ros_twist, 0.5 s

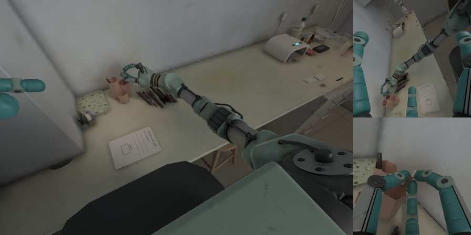R 757 -112 125, 76 65 -4, 64 -75 -14, 8, tips 0 -13 147, 10 6 146, -10 6 146. L 301 44 493, 2 -96 -27, -100 -1 -2, 142, tips 0 82 147, 71 -41 147, -71 -41 147. Head -28 51. Camera 94 -35 572, 55 -29 -78, -46 -89 0

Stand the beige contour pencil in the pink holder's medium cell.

right_twist: {linear: {x: 0.000, y: 0.000, z: -0.006}, angular: {x: 0.00, y: 0.00, z: 0.00}}
right_gripper: {position: 0.000}
right_thumb: {thumb_x: 0.000, thumb_y: 0.000, thumb_z: 0.000}
right_index: {index_x: 0.000, index_y: 0.000, index_z: 0.000}
right_middle: {middle_x: 0.000, middle_y: 0.000, middle_z: 0.000}
left_twist: {linear: {x: 0.000, y: 0.000, z: 0.000}, angular: {x: 0.00, y: 0.00, z: 0.00}}
left_gripper: {position: 0.142}
left_thumb: {thumb_x: 0.000, thumb_y: 0.000, thumb_z: 0.000}
left_index: {index_x: 0.000, index_y: 0.000, index_z: 0.000}
left_middle: {middle_x: 0.000, middle_y: 0.000, middle_z: 0.000}
head: {pan: 0.00, tilt: 0.00}
